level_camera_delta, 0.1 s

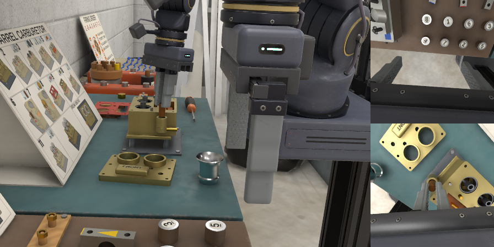R -40 222 878, -8 99 -8, -72 0 69, 12. L 62 139 351, 0 100 0, -3 0 100, 110. Base. Camera 1128, 1 30 96, 100 -5 0

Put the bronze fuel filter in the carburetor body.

R499503500500500500488 B500500500
